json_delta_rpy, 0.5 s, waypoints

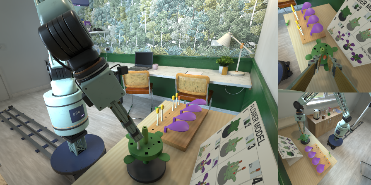R 887 -232 192, 24 34 -91, 82 -57 0, 28. Camera 1132 -546 493, -53 76 -37, 83 56 -4

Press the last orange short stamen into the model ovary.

{"arm": {"position": {"x": -17.9, "y": 66.5, "z": 72.7}, "rotation": {"roll": 0.4, "pitch": 0.0, "yaw": -8.8}}}
